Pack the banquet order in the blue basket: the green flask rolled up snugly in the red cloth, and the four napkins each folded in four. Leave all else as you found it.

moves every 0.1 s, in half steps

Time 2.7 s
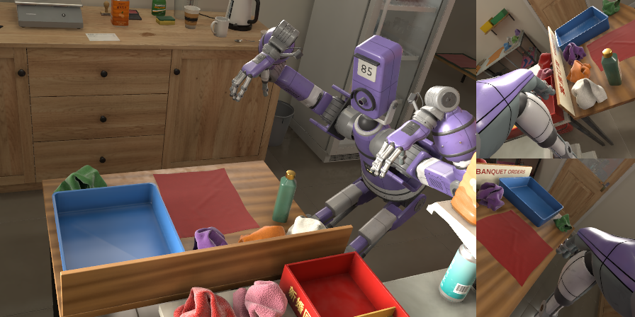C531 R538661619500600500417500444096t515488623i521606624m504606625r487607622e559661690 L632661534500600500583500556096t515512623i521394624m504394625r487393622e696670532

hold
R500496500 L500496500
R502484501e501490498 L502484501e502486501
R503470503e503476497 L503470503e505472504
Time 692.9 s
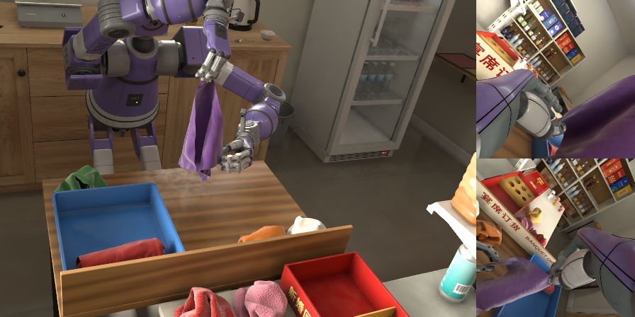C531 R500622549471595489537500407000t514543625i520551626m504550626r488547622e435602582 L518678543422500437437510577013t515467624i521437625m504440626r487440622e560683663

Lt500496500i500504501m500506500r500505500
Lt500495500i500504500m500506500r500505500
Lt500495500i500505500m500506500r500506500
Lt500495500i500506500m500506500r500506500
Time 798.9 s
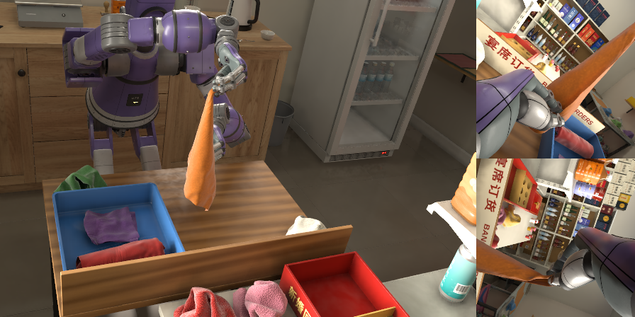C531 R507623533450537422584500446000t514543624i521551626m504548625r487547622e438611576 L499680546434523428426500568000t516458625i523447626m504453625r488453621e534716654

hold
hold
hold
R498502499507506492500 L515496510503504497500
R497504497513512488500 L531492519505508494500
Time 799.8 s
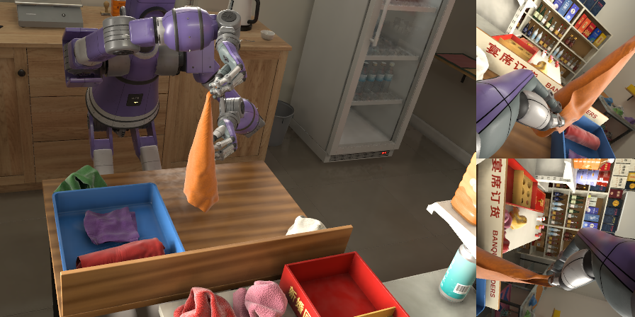C531 R506625533447554434577498437000t514543624i521551626m504548625r487547622e440613576 L507678552430532436432501574000t516458625i523447626m504453625r488453621e547705661

R496506499516514485500 L535488520508510491500
R494506500517514483500 L535486520508512491500
R494506500517512483500 L533486520508512491500
R496506499516512485500 L532486518506510490500
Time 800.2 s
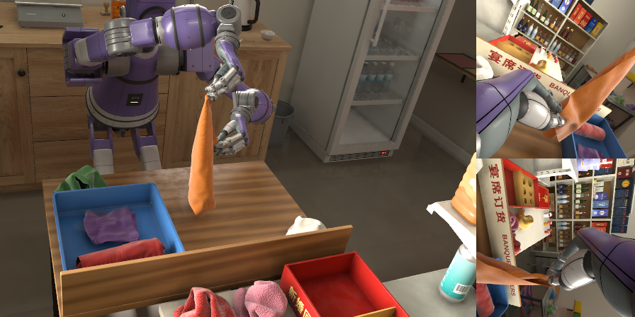C531 R505627534449567446571497429000t514543624i521551626m504548625r487547622e441614576 L514676556428539443438501579000t516458625i523447626m504453625r488453621e555693667

R494506500516514485500e500496506 L531486516508510491500
R494506500517514486500 L532486515508510491500
R494504500516514485500e499492504 L532484515508510491500
R496506502516512485500 L531484513508510491500
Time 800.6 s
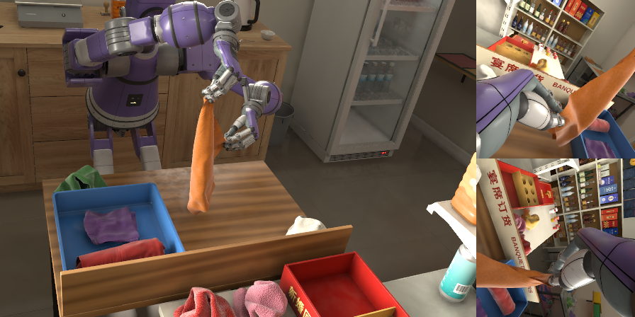C531 R504628534452578460563499423000t514543624i521551626m504548625r487547622e441613577 L521673560427547451444500583000t516458625i523447626m504453625r488453621e559684670

R494508500513514482500 L529480512508510488500
R494510500511514481500 L528482511507510485500
R495508503507516480500e484496491 L526482509506510484500
R493508505507516480500e480490493 L526480509506508484500
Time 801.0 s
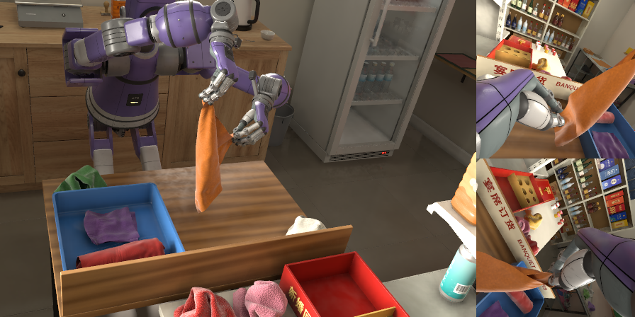C531 R503630535459587471555497416000t514543624i521551626m504548625r487547622e439613575 L527670562429556458450501587000t516458625i523447626m504453625r488453621e561678670

R492508506507516480500e481492491 L526478509507508482500
R492508506507516480500 L526478509507508482500
R493508505507516480500 L525478508507510482500
R492508506507516480500e478498486 L526478509506508484500
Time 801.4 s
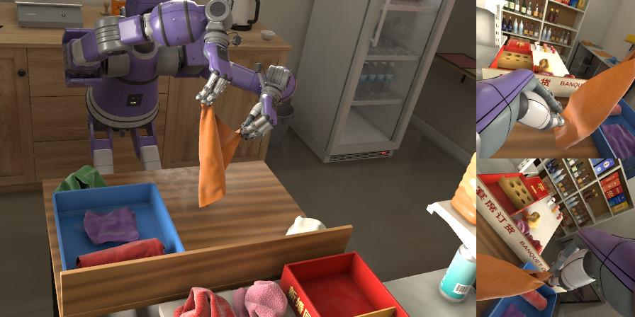C531 R502632537470593479544494411000t514543624i521551626m504548625r487547622e435612573 L532666565434567465456503590000t516458625i523447626m504453625r488453621e563674667

R492510506507516480500e474490491 L525476508506508484500
R492510509507516480500 L525476508507508482500
R492510509507516480500 L522474508507510482500
R492510509507514480500 L522474508507508482500
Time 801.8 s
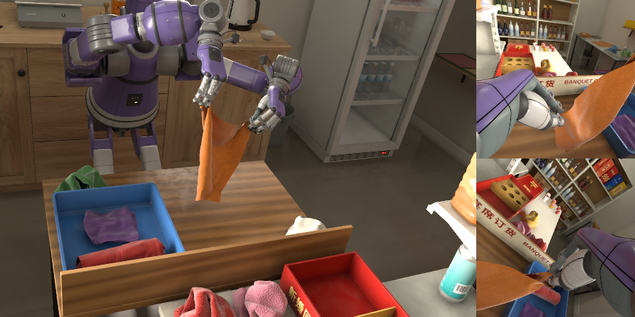C531 R501634539482597486533493406000t514543624i521551626m504548625r487547622e429612570 L538661567440575473462503592000t516457625i523447626m504453625r488453621e564671663

R491510511507514480500 L522474508507508482500
R489510509507516480500 L522470508507508482500
R491510511509516481500 L520472507506508484500
R492512512509516481500 L520470507506508484500
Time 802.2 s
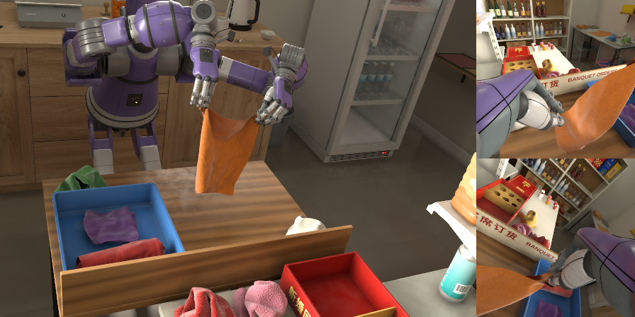C531 R500636540493599492523493403000t514543624i521551626m504548625r487547622e425613567 L542656569448583479467503594000t516457625i523447626m504453625r488453621e564667658

R490512512506516481500 L519472506507508482500
R490512512506516481500 L519470506507508482500i497513495
R490512512507514480500e472506486 L516470506506510484500
R491512513509514481500 L516468506506510484500
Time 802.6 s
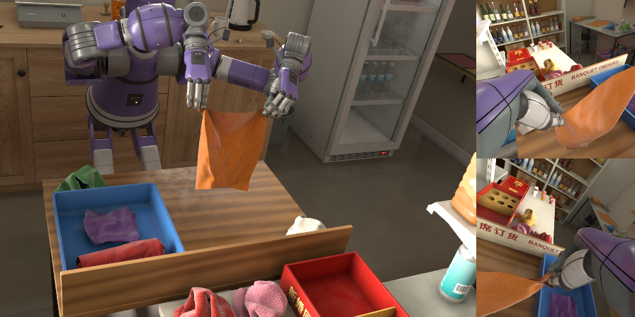C531 R498639544509600497510496401000t514543624i521551626m504548625r487547622e419615563 L547650570458590487474502597000t515457625i522447626m504454625r488453621e564662652

R490512515507516480500 L515468505507508482500
R491512513507516482500 L515470505507506485500
R495508509505510488500 L507480504505504491500
L504492501501502496500
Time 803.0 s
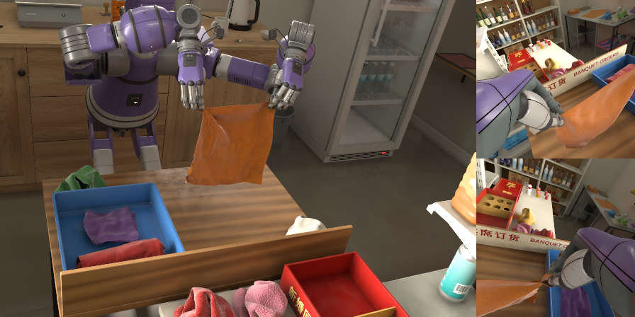C531 R497641546521598500500500400000t514543624i521551626m504548625r487547622e416617561 L549644572466594493479500598000t515457625i521447626m504454625r488453621e563656646

hold
hold
hold
hold
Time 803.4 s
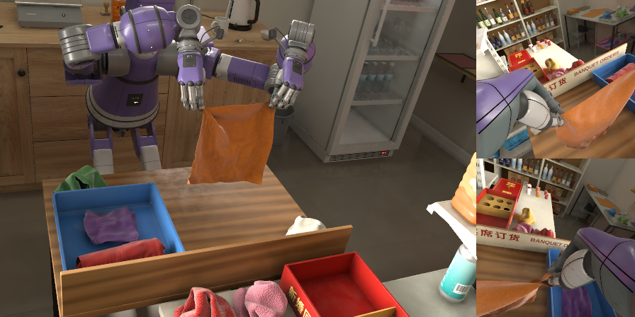C531 R497642546521598500500500400000t514543624i521551626m504548625r487547622e416617561 L550644571467594493479500598000t515457625i521447626m504454625r488453621e563656646

hold
hold
hold
hold
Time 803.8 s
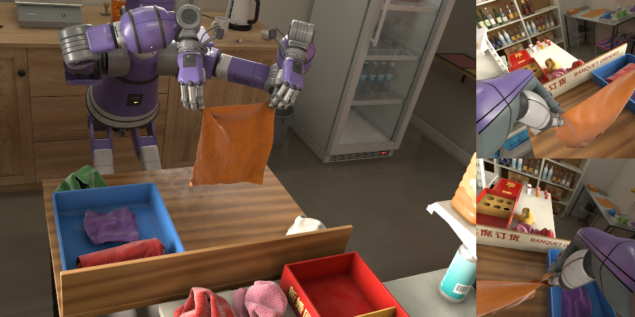C531 R497642546521598500500500400000t514543624i521551626m504548625r487547622e416617561 L550644571467594493479500598000t515457625i521447626m504454625r488453621e563656646

hold
hold
hold
hold
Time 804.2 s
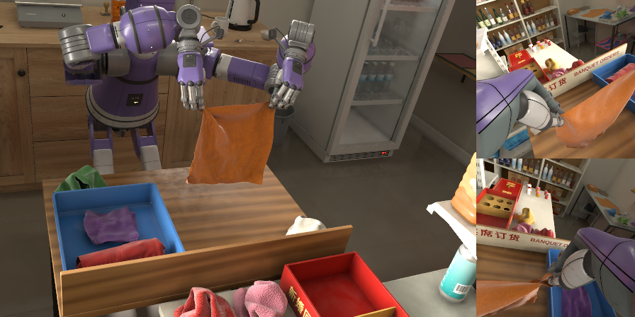C531 R497642546521598500500500400000t514543624i521551626m504548625r487547622e416617561 L550644571467594493479500598000t515457625i521447626m504454625r488453621e563656646

hold
hold
hold
hold
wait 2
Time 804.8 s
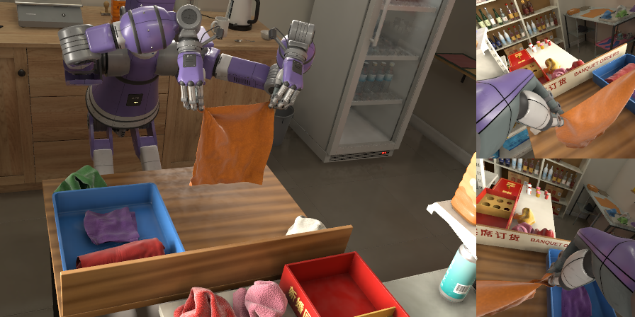C531 R497642546521598500500500400000t514543624i521551626m504548625r487547622e416617561 L550644571467594493479500598000t515457625i521447626m504454625r488453621e563656646

hold
hold
hold
hold
hold
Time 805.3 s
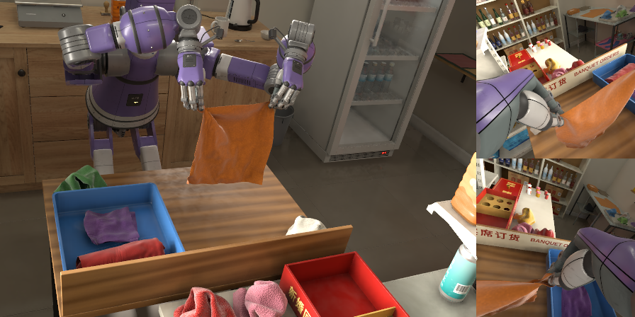C531 R497642546521598500500500400000t514543624i521551626m504548625r487547622e416617561 L550644571467594493479500598000t515457625i521447626m504454625r488453621e563656646

R500512500501496490500 L497486500501502493500
R500524503501492480500 L496470499503504487500
R500530503503490476500 L491464498503506484500e494462479
R503530503501490474500 L491464498503506481500e497454492
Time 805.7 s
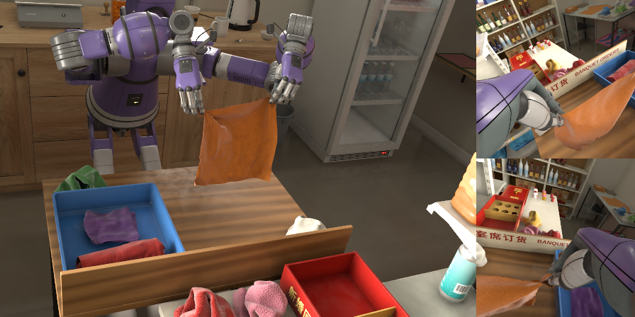C531 R498645547531595502504501400000t514543624i521551626m504548625r487547622e410622558 L549639571474596495482500598000t515457625i521447626m504454625r488453621e562652643

R505530504503490476500 L491468498503506481500e497456495
R506532505503488476500 L491468498502504483500e494456495
R506530505503490476500 L487472494502504483500e492462488
R506534505503490476500 L487474494502506483500e492468491
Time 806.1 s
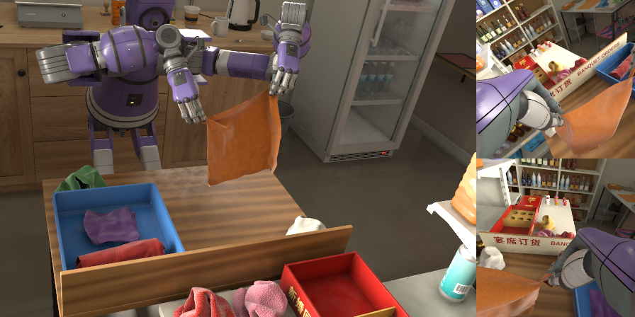C531 R500652548547588507512501401000t514543624i521551626m504548626r487547622e403631554 L548633571486599497485500599000t515457625i521447626m504454625r488453621e561643642

R508532507504490474500 L487476494502506483500e491468486
R509534505504490474500 L487478497503504484500e491468492
R509534505503490476500 L485480495504504483500e489470491
R510534506504490477500 L485480495502506483500e489472488
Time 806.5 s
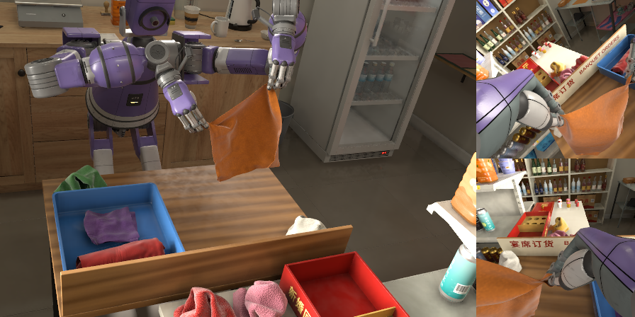C531 R502658550561578512519500402000t514543624i521550626m504548626r487547622e396640551 L545628570498600500489500599000t515457625i521447626m504453625r488453621e559636640

R512536508507488477500 L481482494500506482500e489474488
R513534506507488477500 L480484493500506482500e491476495
R516538509507490477500 L477484493500508482500e490472494
R516538509507490477500 L475486492502508483500e488474492
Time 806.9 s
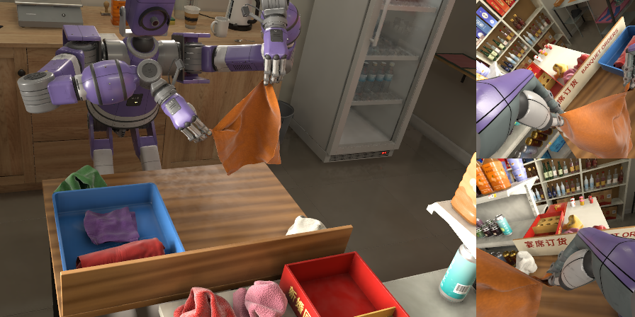C531 R505665551571567521527501404000t514543624i521550626m504548626r487547622e392651550 L542625569511599500493501600000t515457625i521447626m504453625r488453621e557631638

R519540511508488475500 L472488489502506483500e487472491
R518538510508490475500 L471490488502506483500e486476488
R519538511507490477500 L471490488500506484500
R519538511506490478500 L474492491500506484500
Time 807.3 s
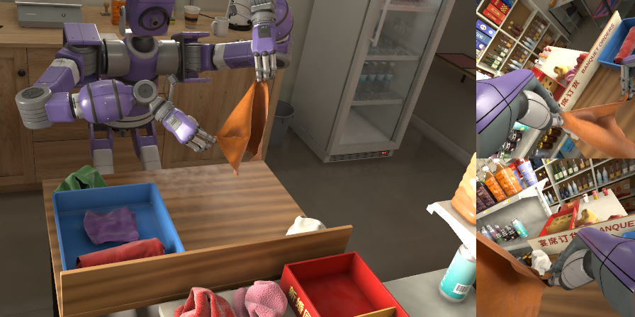C531 R509672554580553530535501406000t514543624i521550626m504549626r487547622e390663551 L536623566523597500498500600000t515457625i521446626m504453625r488453621e554626636

R515526507505494485500 L481496494501504490500
hold
hold
hold
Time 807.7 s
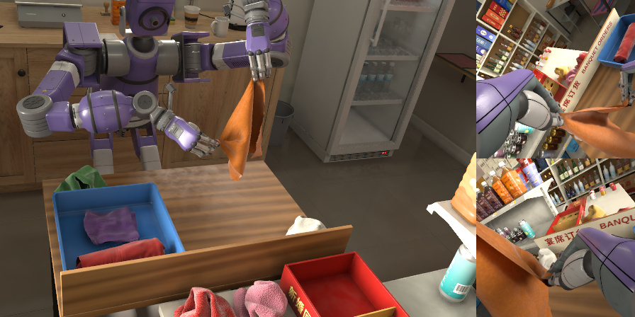C531 R511675555582547533537500407000t514543624i521550626m504549626r487547622e390669552 L534622566528596500500500600000t515457625i521446626m504453625r488453621e553625634

hold
Rt503515494i499490496m500496498r500502500
Rt502502498i500501499m499505499r500509500
Rt501488500i500514501m500513500r500516500
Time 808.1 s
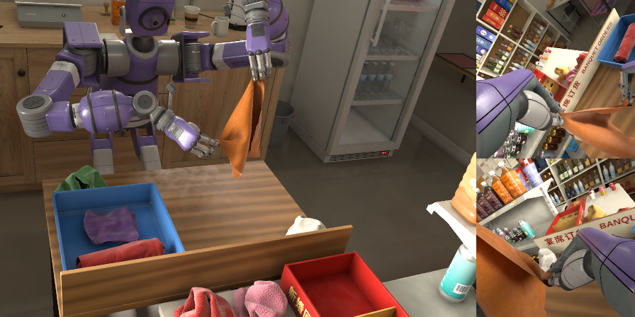C531 R511675555582547533537500407000t514542624i522550625m504550625r487550622e390669552 L534622566527596500500500600000t515457625i521446626m504453625r488453621e553625634

Rt501484500i500518501m500517500r500519501
Rt501484500i499518499m500515500r500512500
Rt500492500i499508499m500508500r500506500
hold
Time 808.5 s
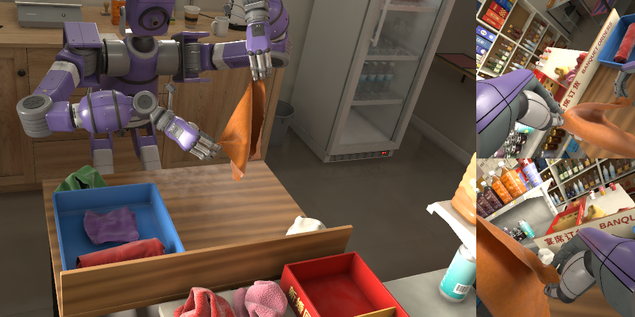C531 R511675555582547533537500407027t515526624i521569626m504568625r487568622e390669552 L534622566527596500500500600000t515457625i521446626m504453625r488453621e553625634

hold
hold
hold
hold
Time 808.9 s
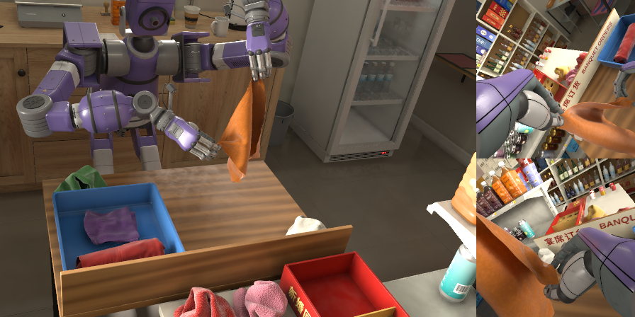C531 R511675555582547533537500407028t515525624i521568626m504568625r487568622e390669552 L534622566527596500500500600000t515457625i521446626m504453625r488453621e553625634

hold
hold
hold
R493500496498498499500
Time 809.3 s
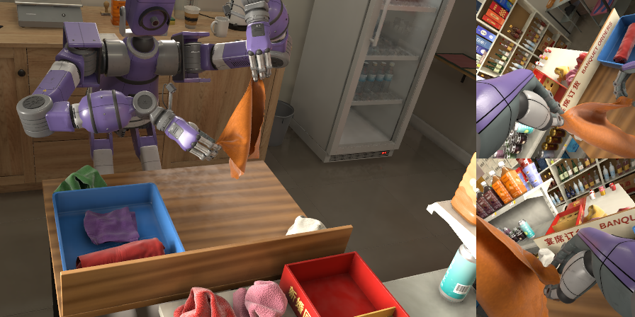C531 R511675555582547533537500407028t515525624i521568626m504568625r487568622e390669552 L534622566527596500500500600000t515457625i521446626m504453625r488453621e553625634

R478498492500496497500
R468496488502496494500e459490504
R465494485502496494500e455488506
R465494485502494494500e457490507
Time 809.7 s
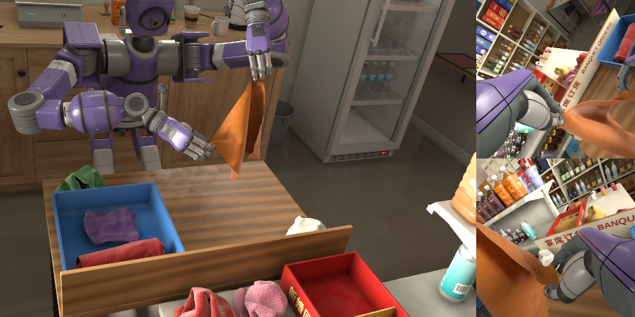C531 R506674553583544535539500408028t515525624i521568626m504568625r487568622e382667553 L534622566527596500500500600000t515457625i521446626m504453625r488453621e553625634

R465494485502494494500
R465494485504494495500
R466494484503496497500
R466494484501496496500
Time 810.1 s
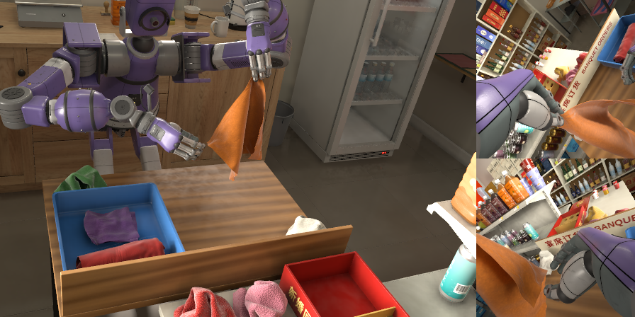C531 R499673550583540539543500410028t515525624i521568626m504568625r487568622e374666555 L534622566527596500500500600000t515457625i521446626m504453625r488453621e553625634

R465494485502494494500
R472496489
R485498493
hold
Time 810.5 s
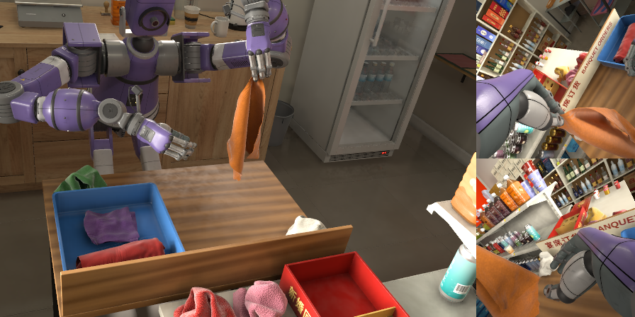C531 R493672548583538542545500411028t515525624i521568626m504568625r487568622e368664557 L534622566527596500500500600000t515457625i521446626m504453625r488453621e553625634

hold
hold
hold
hold
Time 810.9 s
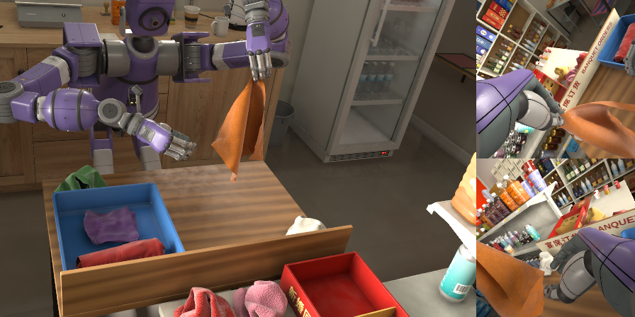C531 R493672548583538542545500411028t515525624i521568626m504568625r487568622e368664557 L534622566527596500500500600000t515457625i521446626m504453625r488453621e553625634

hold
hold
hold
hold
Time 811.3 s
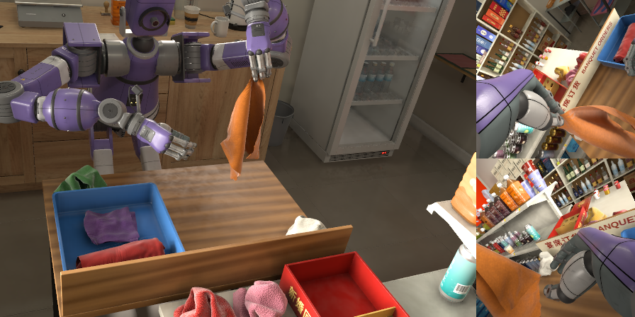C531 R493672548583538542545500411028t515525624i521568626m504568625r487568622e368664557 L534622566527596500500500600000t515457625i521446626m504453625r488453621e553625634

hold
hold
hold
hold
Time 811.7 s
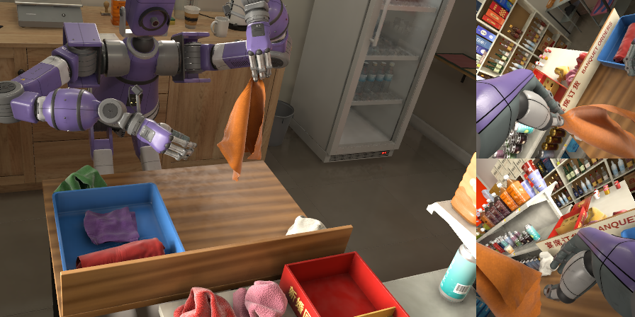C531 R493672548583538542545500411028t515525624i521568626m504568625r487568622e368664557 L534622566527596500500500600000t515457625i521446626m504453625r488453621e553625634

hold
hold
hold
hold
